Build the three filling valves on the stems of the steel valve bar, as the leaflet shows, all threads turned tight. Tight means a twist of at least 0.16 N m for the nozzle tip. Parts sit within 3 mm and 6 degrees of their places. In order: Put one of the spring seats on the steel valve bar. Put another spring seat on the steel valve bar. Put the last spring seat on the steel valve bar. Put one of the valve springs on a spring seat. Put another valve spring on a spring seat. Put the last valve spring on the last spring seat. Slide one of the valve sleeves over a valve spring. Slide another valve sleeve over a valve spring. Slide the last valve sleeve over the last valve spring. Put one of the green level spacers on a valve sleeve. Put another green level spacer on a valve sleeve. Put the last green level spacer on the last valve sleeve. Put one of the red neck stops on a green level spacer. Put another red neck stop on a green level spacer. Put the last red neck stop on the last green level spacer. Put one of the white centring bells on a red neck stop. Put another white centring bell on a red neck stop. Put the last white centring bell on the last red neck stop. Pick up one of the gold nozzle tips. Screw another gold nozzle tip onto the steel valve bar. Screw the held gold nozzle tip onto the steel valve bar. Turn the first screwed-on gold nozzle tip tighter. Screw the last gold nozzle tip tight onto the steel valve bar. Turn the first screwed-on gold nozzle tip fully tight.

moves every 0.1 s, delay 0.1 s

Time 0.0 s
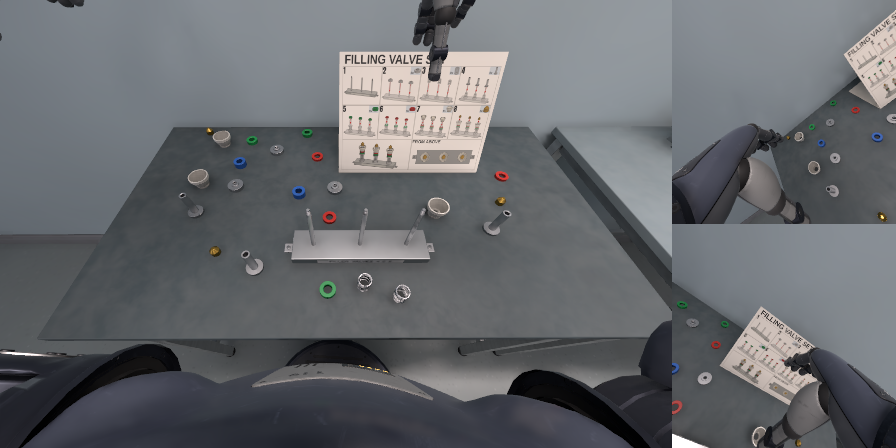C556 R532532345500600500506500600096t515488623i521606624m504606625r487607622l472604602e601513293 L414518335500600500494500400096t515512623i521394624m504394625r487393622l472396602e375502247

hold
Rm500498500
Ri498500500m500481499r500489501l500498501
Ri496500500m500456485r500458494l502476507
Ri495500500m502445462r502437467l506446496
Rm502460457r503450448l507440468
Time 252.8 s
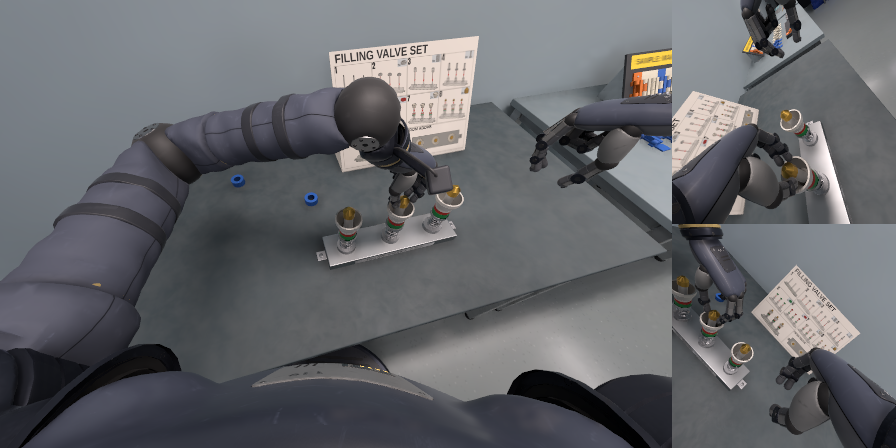C556 R587564319501600500453500588028t515525625i523568626m506568626r490540566l479539559e638544235 L532584321500600500419500441019t515470624i524436625m506434624r490460565l479461559e435558321

L500500498t500503501i500504501m500503501r500500501l500500501
Li500499500m500504500
Lt501495499i500503499m500502499
L499501499t502481495i499509497m500507497r500500497l500500498
Lt503471489i498515495m499512494l501500497
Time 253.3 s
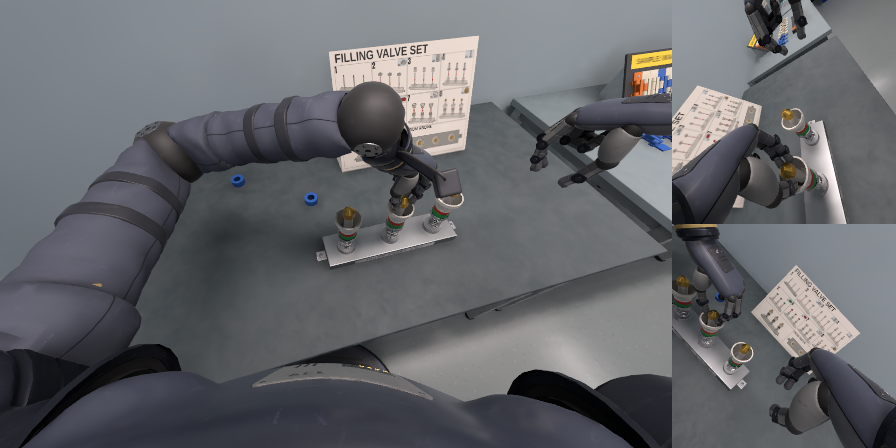C556 R587564319501600500453500588028t515525625i523568626m506568626r490540566l479539559e638544235 L532584320500600500420500440017t515469624i524437625m506437625r490460566l479461560e436558321

Lt502478492i498511496m499510496r500500497
L500501500500504500500i498511496m500511495r500500497l501499497
L500500500500510500500r500500497
L499500500500515500500r500500497l500500498
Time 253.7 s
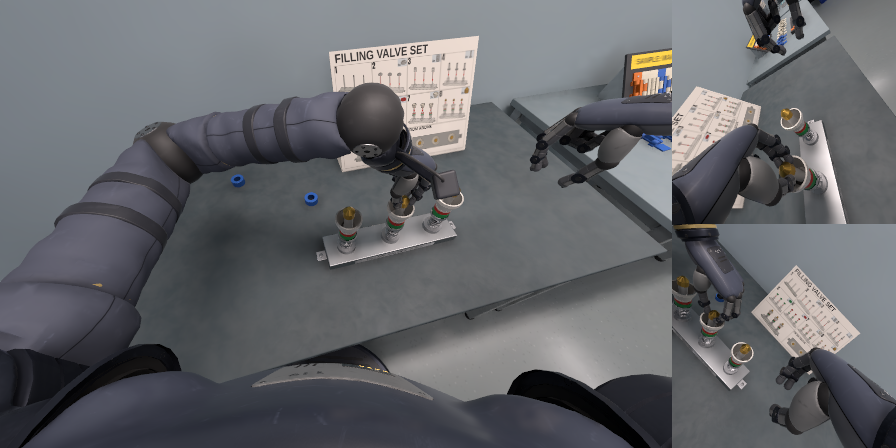C556 R587564319501600500453500588028t515525625i523568626m506568626r490540566l479539559e638544235 L532584320500600500417500444013t515467624i524439625m506437625r490460562l479460556e434559321

L500501500500518500500r500500497l500500498
L500501499500518500500t501479492i497512496m500512495l500500498
L500501499500517500500t500476490i497514495m500512495r500499497l500499498
L500501498500518500500t498473488i497516494m500513494l500499498
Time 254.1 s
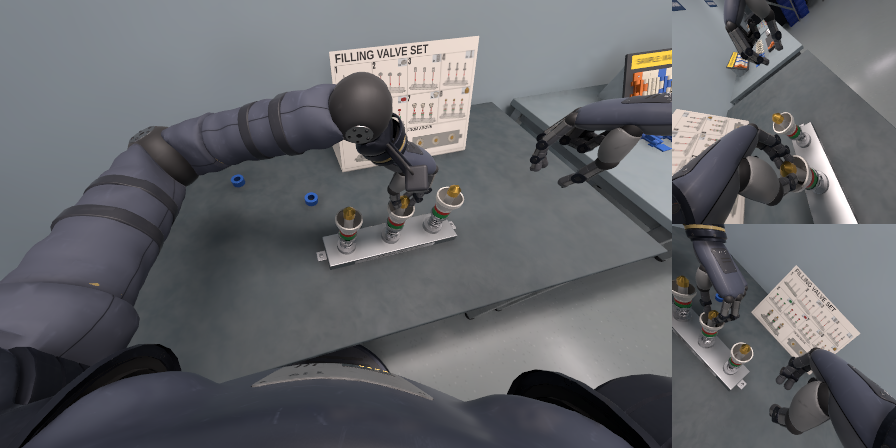C556 R587564319501600500453500588028t515526625i523568626m506568626r490540566l479539559e638544235 L532584321500600501406500466013t519466624i524438625m506439624r490460559l479460553e432560321

L500501498500518500500t497472487
L500501497499518500500t495472488i497517494r499499499l500499499
L500501497499518500500
L500501496499519500500
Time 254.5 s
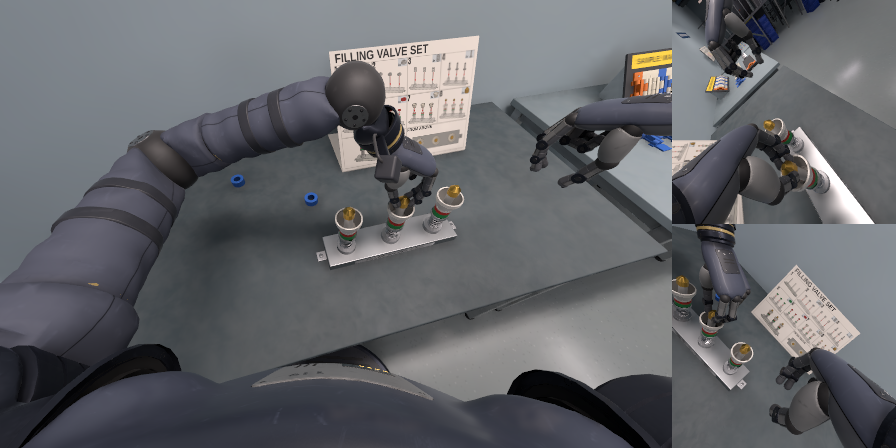C556 R587564319501600500453500588028t515526625i523568626m506568626r490540566l479539559e638544235 L531584321500600501401500488011t523465623i524438625m506440624r490459557l478459551e432561320

L500502496500519501500t490473488i497519493m500511495r500498499
L499502496500519501500
L499502496499519501500t486474488m500509496
L499502496499519501500
